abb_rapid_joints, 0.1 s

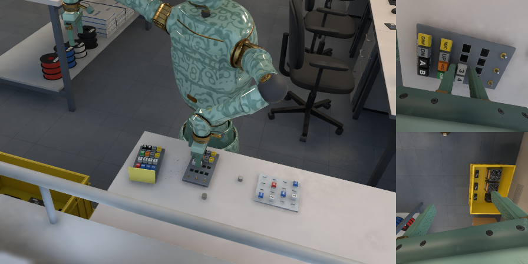R joints 145 75 -113 102 -126 134 -153, 443 -438 1054, 0 0 -100, 76 65 0, 110. L joints -53 132 31 126 96 -57 24, 395 270 781, -1 0 -100, 89 45 -1, 27. Torso joints 236. Base. Camera 1208 927 1817, -59 -49 -65, -68 73 7
T_ROB_R: MoveAbsJ [144.9,75.1,-112.8,102.0,-125.6,134.1,-153.2], vmax, fine, tool0;
T_ROB_R: g_MoveTo 110.0;
T_ROB_L: MoveAbsJ [-52.6,131.9,31.0,125.9,95.8,-56.9,24.2], vmax, fine, tool0;
T_ROB_L: g_MoveTo 27.0;
Set_torso [236.4];
Set_base [0.0,0.0,0.0];

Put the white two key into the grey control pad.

T_ROB_R: MoveAbsJ [145.0,75.1,-112.8,101.9,-125.6,134.2,-153.3], vmax, fine, tool0;
T_ROB_L: MoveAbsJ [-49.1,130.6,30.5,127.4,98.9,-58.8,22.0], vmax, fine, tool0;
Set_torso [235.5];
Set_base [-0.2,0.1,0.0];
